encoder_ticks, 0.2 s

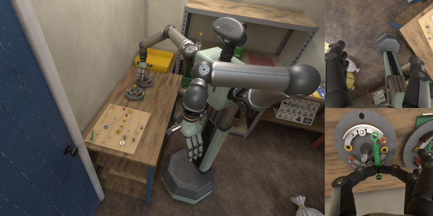R joints 62 103 -110 68 -45 27 18, 152 -776 118, 5 7 -100, 71 70 8, 3, tips 0 -12 129, 23 82 143, 0 8 130, -23 83 143. L joints 155 32 -138 101 -78 49 -129, 493 265 546, 0 0 -100, 0 -100 0, 126, tips 0 76 145, 23 -74 147, 0 -74 147, -23 -74 147. Torso joints 883. Base. Camera 821 558 1135, -41 -59 -70, -86 51 8
2752,3224,793,2825,1534,2350,2253,3,0,-12,129,23,82,143,0,8,130,-23,83,143,3810,2410,478,3192,1163,2609,578,126,0,76,145,23,-74,147,0,-74,147,-23,-74,147,883,0,0,2048

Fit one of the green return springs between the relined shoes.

2757,3191,716,2806,1622,2366,2298,0,0,-10,127,23,82,143,0,4,129,-23,83,142,3811,2410,478,3193,1163,2609,578,126,0,76,145,23,-74,147,0,-74,147,-23,-74,147,883,0,0,2048
